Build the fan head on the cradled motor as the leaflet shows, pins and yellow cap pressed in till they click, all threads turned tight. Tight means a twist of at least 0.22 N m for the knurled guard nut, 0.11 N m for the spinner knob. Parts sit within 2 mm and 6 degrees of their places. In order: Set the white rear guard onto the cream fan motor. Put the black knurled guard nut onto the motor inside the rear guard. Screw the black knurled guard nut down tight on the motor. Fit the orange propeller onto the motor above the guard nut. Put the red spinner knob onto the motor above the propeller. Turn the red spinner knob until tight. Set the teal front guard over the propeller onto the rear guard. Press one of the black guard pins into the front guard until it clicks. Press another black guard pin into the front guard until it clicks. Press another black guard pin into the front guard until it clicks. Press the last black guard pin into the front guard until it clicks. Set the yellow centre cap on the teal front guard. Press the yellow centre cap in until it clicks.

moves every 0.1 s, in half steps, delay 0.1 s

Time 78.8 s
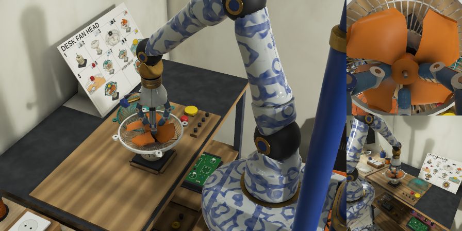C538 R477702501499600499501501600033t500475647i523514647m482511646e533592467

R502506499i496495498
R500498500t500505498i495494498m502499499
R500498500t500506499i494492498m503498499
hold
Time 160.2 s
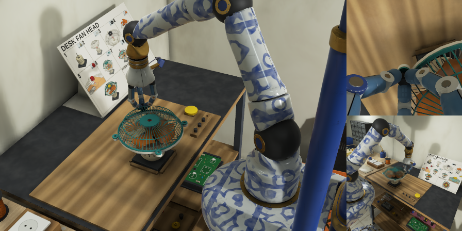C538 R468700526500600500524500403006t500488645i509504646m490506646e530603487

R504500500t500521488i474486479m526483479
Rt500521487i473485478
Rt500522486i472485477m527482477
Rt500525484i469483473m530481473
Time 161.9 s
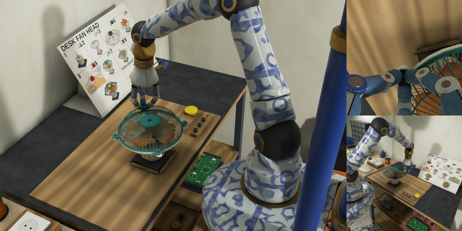C538 R469701526493600499524501403006t500488645i508504646m491506645e533602488

R500516500
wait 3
R500512500
R500514500
hold
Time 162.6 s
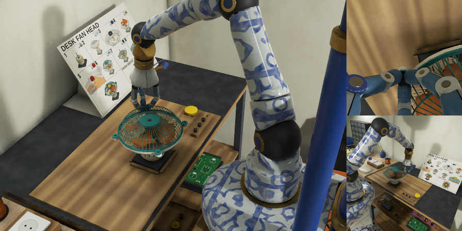C538 R469702526493600499524501403006t500488645i508504645m490506645e533602488

R500516500i467482470m532478469
hold
R500518500i467481469m534480469
R498500501
hold
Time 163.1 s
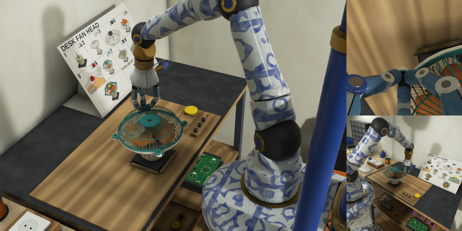C538 R469702526493600499524501403006t500488645i508504645m490505646e533602488

hold
hold
hold
hold
R500500500
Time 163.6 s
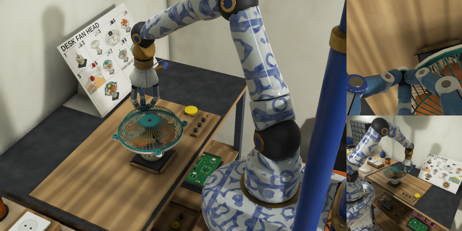C538 R469702526493600499524500403006t500488645i508504646m491506646e533602488

hold
R500498500
hold
Ri466481468m533479469
hold
Rt500521487i472485477m526483478
Rt500508496i489494494m510494494
Rt500499500i501500500m500501500
Rt500499500i501500500m499501500
Rt500499500i501501500m499501500
Rt500498499i501501499m499501499
Ri501501499m499501499
Ri501501499m499501500
Rt500501500
Rm499501500
hold
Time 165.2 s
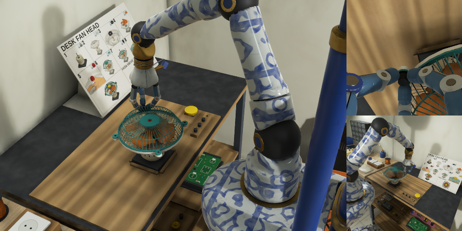C538 R469701526493600499524500403013t500485645i512506645m488508645e533602488

hold
R505482502
R515468504501502502500t500499500i501500500m498501500
R533472508511504508500i503502501m497501501
R549488514521508514500t500497501i504503501
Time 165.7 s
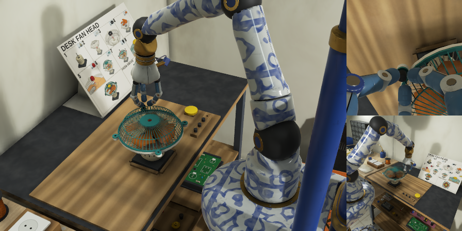C538 R471697527492600500523502403014t500485645i512506645m486509645e535600486

R562496516529512522500t500497501i504503501
R569500517535516525500t500497501
R572504518539522525500m499500500
R569510517537526526500
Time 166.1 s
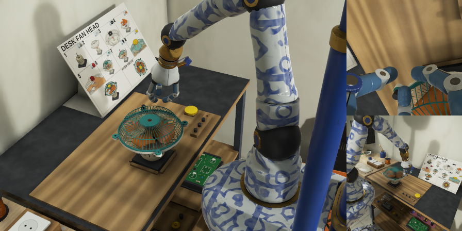C538 R484697531478594524511527404021t500481646i516509647m484509646e545591472

R566520516529526522500
R562528516518524513500
R557532516500524504500
R554534518484524495500
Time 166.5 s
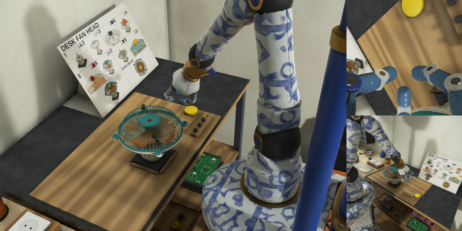C538 R497701534472585545490544411022t500481646i517510647m484509646e546588462

R554538524471524486500
R549544523459524480500
R546544520454522480500
R542542517454518480500
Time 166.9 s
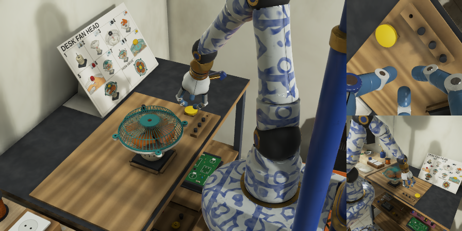C538 R509710538488596527476523406022t500481646i517510647m484509646e548591473

R538538514462514483500
R533536513471510486500
R525534510482506491500
R514530506
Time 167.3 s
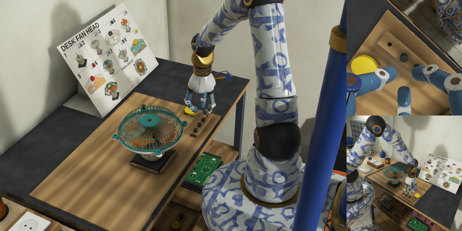C538 R517718540500600502469502405022t500481646i517510647m484509646e548599488

R506518504499500498500
R502506499
R500500500500500500500
hold
R500502500
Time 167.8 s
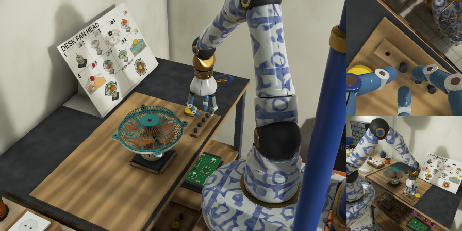C538 R519722541501600500468500405022t500481646i517510647m484509646e548602492

R500516500
R501532497
R501536497
R500528500
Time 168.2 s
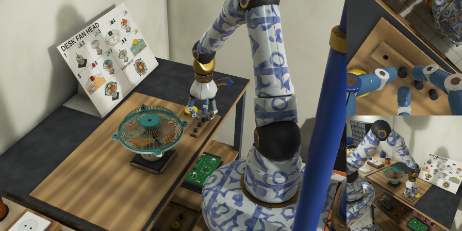C538 R519726541501600500468500405022t500481646i517510647m484509646e547603494

R500516500
hold
Rt500499501
Rt500501501i498499500m501499501
Rt500504501i496497500m503498501
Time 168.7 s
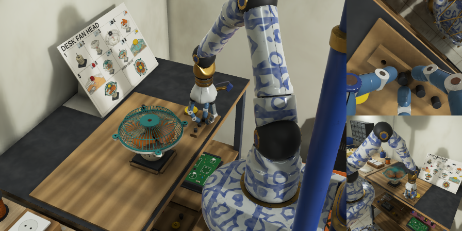C538 R519729541501600500468500405022t500481646i517510647m484509646e547605496

Rt500504500m504498500
Rt500506500i495497500m505497500
Rt500506500i495498500m505497500
Rt500505500i499500500m505497500
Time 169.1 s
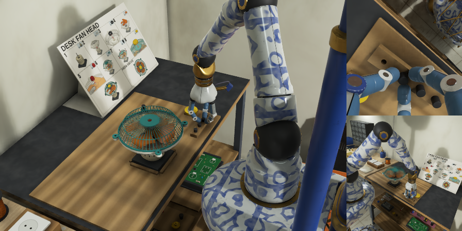C538 R519729541501600500468500405014t500485647i513507647m487507647e547605496

Rt500501499i497499498m502499499
Rt500512493i483490489m515491490
Rt500523485i470483477m528484477
Rt500530479i463479467m535480468
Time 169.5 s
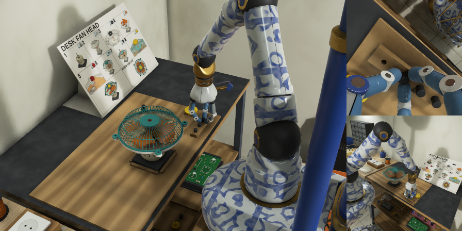C538 R519729541501600500468500405010t500488647i512507647m490506646e547605496

Rt500527482i469482473m532482472
Rt500523485i472484478m528483477
Rt500526483i469483474m531482473
Rt500528480i466481470m534480468
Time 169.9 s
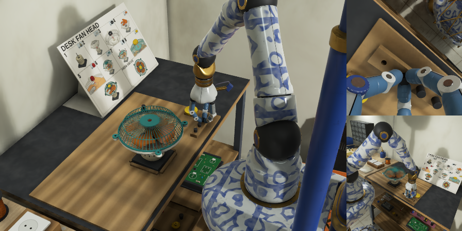C538 R519729541501600500468500405006t500489646i510505645m490505646e547605496

hold
R499496498
R497478495
R493458486
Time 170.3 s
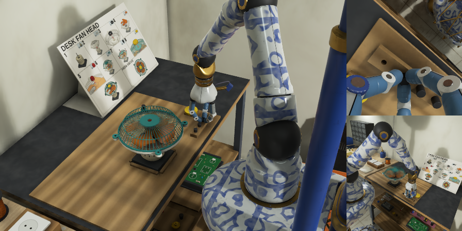C538 R519729541501600500468500405006t500489645i510505645m490505646e547605496

R483438466500502500500
R472426449500506500500
R466420436498510501500
R464420433497512499500
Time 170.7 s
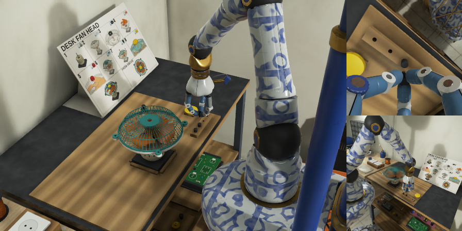C538 R514715533500600501466501406006t500489645i510505645m490505646e547598486

R464418431497516499500
R461420430497520499500
R461422426497522499500
R457428423497520499500
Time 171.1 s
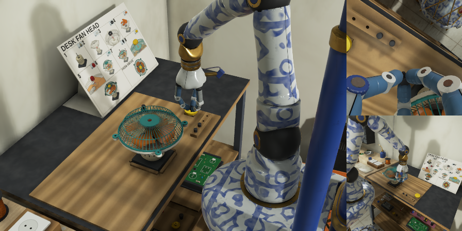C538 R506698518501600501454501411006t500489645i510505645m490505646e547590468

R455440418498520501500
R451454410498522501500
R450470404497522499500
R447482401497522499500
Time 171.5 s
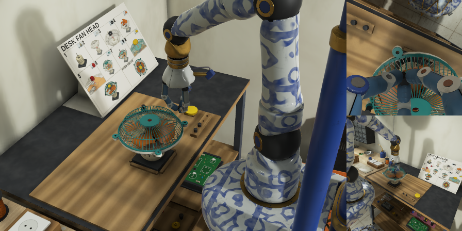C538 R496686500500600501441501420006t500489645i510505645m490505646e548586452

R446494400497520499500
R447504401498518501500
R455518413496514502500
R464532431496510502500
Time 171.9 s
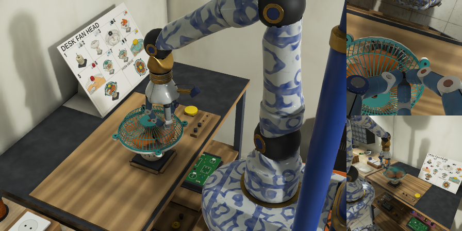C538 R485686480501600501430501428006t500489645i510505645m490505646e548586445

R479540461i467481471
R491542487498502501500
R499528498
hold
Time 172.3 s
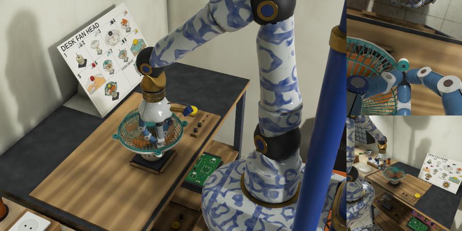C538 R481694473501600500428501431006t500489645i510505645m490505646e544586450

Rt500526483i469483474m532481471
Rt500520488i475486482m526484479
Ri476486483
hold
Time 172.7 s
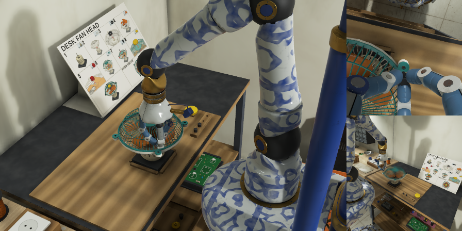C538 R481695473500600500428500431006t500489645i510505646m490505646e544586450

R500502500497500504500
R499506503495500507500
R500508504494500510500
R500510504495500507500
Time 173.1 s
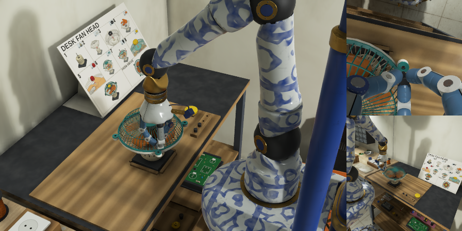C538 R481695473497600497428496431006t500489646i510505646m490505646e544586450

R501512502
R500512500
R500508500
R502508499
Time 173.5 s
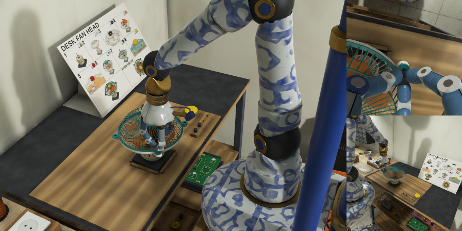C538 R481698473495600496428493431006t500489646i510505646m490505646e544587451

R500510500
R500508500
R501504502
R501504502
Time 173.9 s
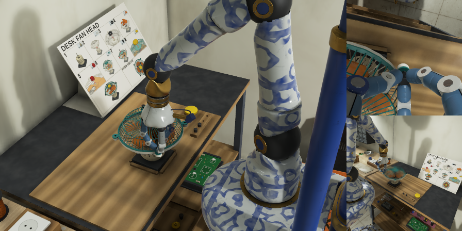C538 R481700473495600496428493431006t500489646i510505646m490505646e543587453

R500508500
R500512500t499523485i472485478m528482475
R500512500t499526483i469483475m531480471
R500512500t499528480i467481471m534479467
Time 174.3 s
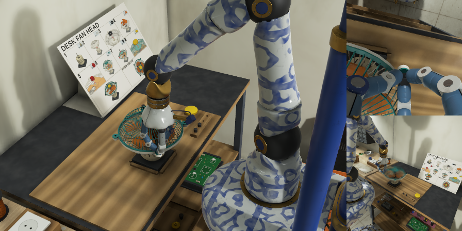C538 R481701473495600496428493431006t500489645i510505646m490505645e542587453

R500514500
R500516500
R500516500t499527481
R500500500i466480469m534480469
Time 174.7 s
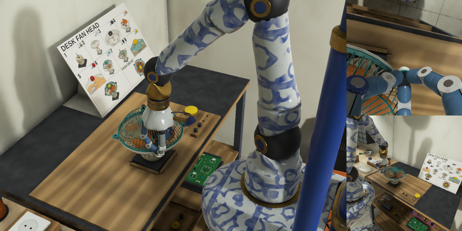C538 R481702473495600496428493431006t500490645i510506645m491506645e542587454

hold
hold
hold
hold
hold
